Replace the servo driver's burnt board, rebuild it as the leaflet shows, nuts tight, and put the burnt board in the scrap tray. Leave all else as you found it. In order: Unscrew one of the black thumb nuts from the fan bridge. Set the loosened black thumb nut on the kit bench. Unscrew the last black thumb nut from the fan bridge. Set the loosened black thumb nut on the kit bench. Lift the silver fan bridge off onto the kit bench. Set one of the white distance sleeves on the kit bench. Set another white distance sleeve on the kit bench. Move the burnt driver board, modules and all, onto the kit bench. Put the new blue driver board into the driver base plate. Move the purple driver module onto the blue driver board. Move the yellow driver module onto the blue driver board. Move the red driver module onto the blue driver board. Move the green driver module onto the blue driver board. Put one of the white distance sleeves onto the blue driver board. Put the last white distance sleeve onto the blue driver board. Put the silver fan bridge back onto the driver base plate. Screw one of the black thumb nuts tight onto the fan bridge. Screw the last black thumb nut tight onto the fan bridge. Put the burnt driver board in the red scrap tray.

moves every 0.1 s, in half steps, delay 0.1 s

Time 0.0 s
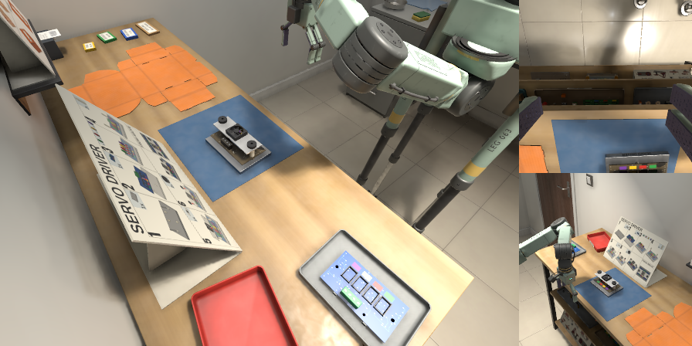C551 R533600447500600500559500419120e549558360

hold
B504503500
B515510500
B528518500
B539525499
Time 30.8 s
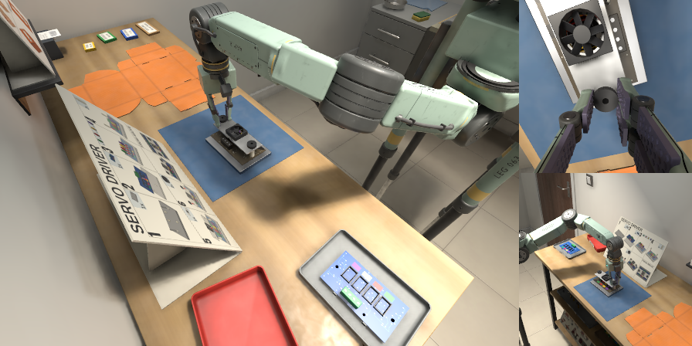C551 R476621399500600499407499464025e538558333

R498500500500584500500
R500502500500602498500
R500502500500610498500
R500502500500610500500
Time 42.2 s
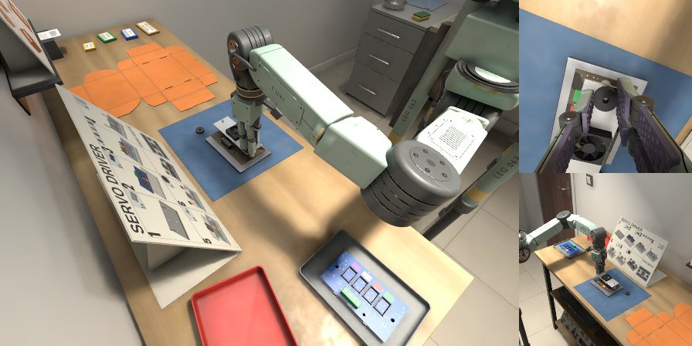C551 R497622374500600499446499416023e552574303

R500500500500500500490
hold
hold
hold
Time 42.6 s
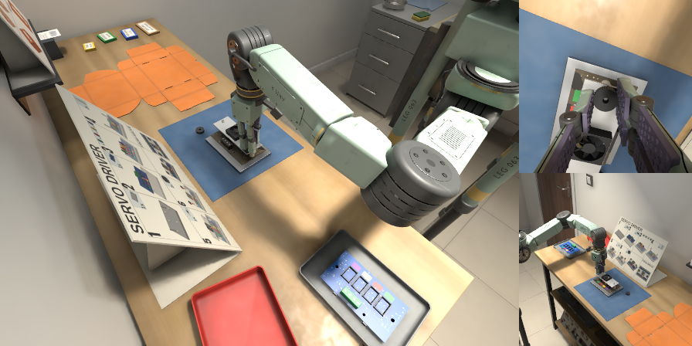C551 R497622374500600499446499416023e552574303

hold
R500500500500456500500
R500500500500410500500
R500500500500394500500
R500500500500394500500
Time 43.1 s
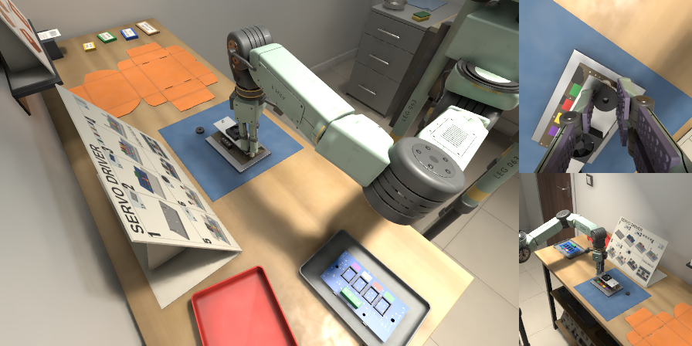C551 R497622374500600499475499403023e552572303

R500500500500394502500
R500500500500394502500
R500500500500392500500
R500500500502394500500
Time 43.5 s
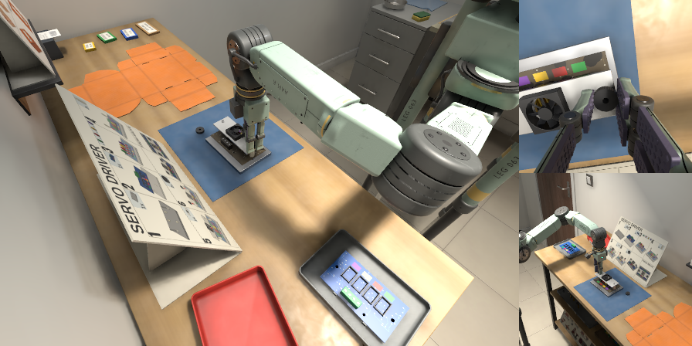C551 R497622374500600499552500415023e554566304

R500500500500394500500e504492500
R500500500500392502500e502498500
R500500500500394502500e502494500
R500500500500394502500e500504498
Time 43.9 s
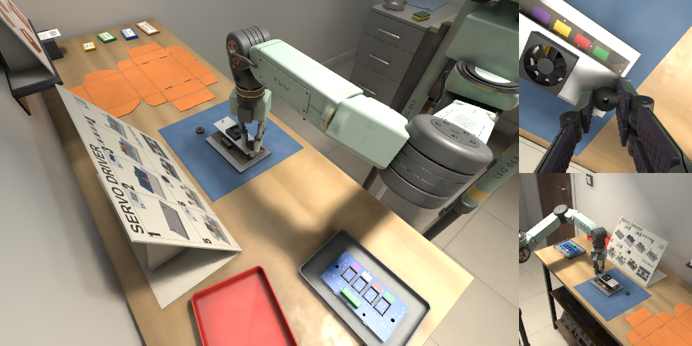C551 R497622373500600499598500479023e555563304

R500500500500396502500
R500500500500394502500e498508498
R500500500500392502500
R500500500500394502500e504490500
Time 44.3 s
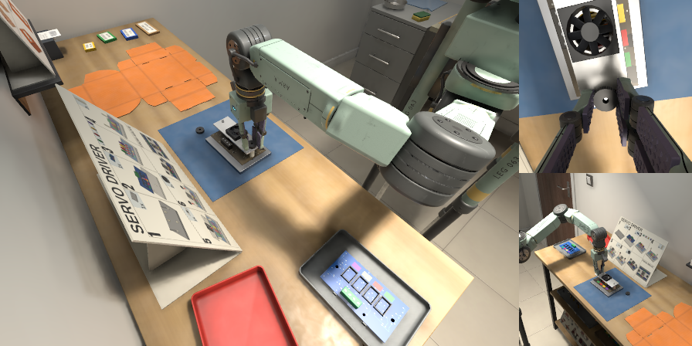C551 R497622373500600499583500556023e555563304

R500500500500394502500e500504498
R500500500500394502500
R500500500500394502500e500504498
R500500500500392502500e498510498
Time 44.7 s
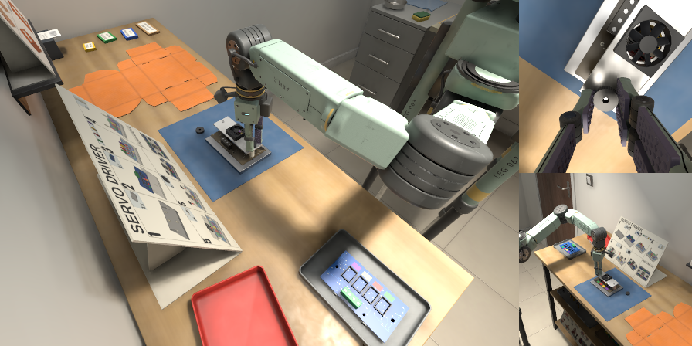C551 R497622373500600499508501600023e555563304

R500500500500392500500
R500500500500396500500e500500500
R500500500500394502500e498506498
R500500500500394502500
